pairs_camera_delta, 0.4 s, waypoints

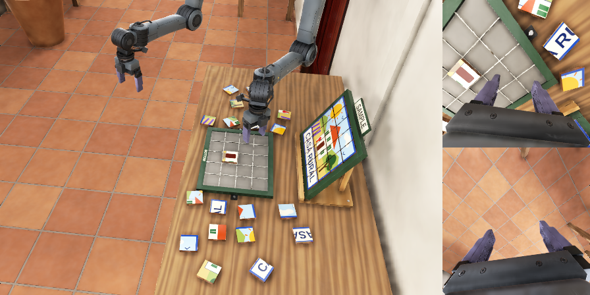R -385 -271 1571, -3 71 71, 81 43 -39, 94. L 128 -48 1435, -4 71 70, 83 -37 42, 67. Base. Camera 1873, 3 -71 -71

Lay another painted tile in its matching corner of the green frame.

R: position x=+0 y=+0 z=+0 rotation rx=+0.0 ry=-0.1 rz=+0.1 | L: position x=+74 y=-43 z=+48 rotation rx=-1.1 ry=+28.5 rz=+27.9 | base forward=+0 left=+0 turn_left=+0.0
